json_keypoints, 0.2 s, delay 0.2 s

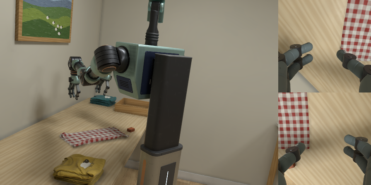R 655 -134 251, 0 24 -97, 100 -1 0, 69, tips 0 -44 146, 12 42 147, -12 42 147. L 663 71 227, 0 -5 -100, -100 0 0, 42, tips 0 30 146, 12 -29 147, -12 -29 146. Base. Camera -890 896 646, 73 -66 -19, -65 -75 12
{"right": {"points": [654.4, -162.4, 367.9, 610.2, -133.6, 251.3, 699.1, -134.2, 251.3], "thumb": [0.0, -43.7, 145.7], "index": [11.5, 42.3, 146.7], "middle": [-11.5, 42.4, 146.8]}, "left": {"points": [662.0, 77.7, 347.2, 631.5, 71.0, 227.3, 693.6, 71.3, 227.6], "thumb": [0.0, 30.3, 145.7], "index": [11.5, -29.0, 146.8], "middle": [-11.5, -28.9, 146.5]}, "base": [0.0, 0.0, 0.000]}

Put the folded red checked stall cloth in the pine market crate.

{"right": {"points": [654.0, -164.0, 367.7, 609.5, -134.9, 251.2, 699.0, -135.6, 251.3], "thumb": [0.0, -43.9, 145.7], "index": [11.5, 42.6, 146.7], "middle": [-11.5, 42.6, 146.8]}, "left": {"points": [661.6, 76.1, 347.6, 631.1, 69.7, 227.6, 693.3, 70.0, 227.9], "thumb": [0.0, 29.6, 145.7], "index": [11.5, -29.1, 146.7], "middle": [-11.5, -29.0, 146.4]}, "base": [-6.5, -55.2, 0.096]}
